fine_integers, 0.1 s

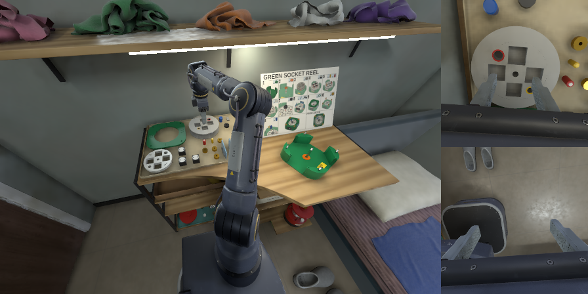R 328 -348 842, 0 0 -100, 0 -100 0, 110. L 25 707 860, 0 0 -100, 2 -100 0, 54. Base. Head 78 47. Camera -13 79 1309, 14 67 -73, 98 -20 0
32818,-34787,84202,-31411,2,25,11000,2521,70701,85974,-31397,-380,-1,5437,0,0,0,13697,8208

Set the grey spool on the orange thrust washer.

32828,-34787,84199,-31404,2,16,11000,2545,70660,84904,-31400,-376,-2,5437,8,-2,-4,13685,8206
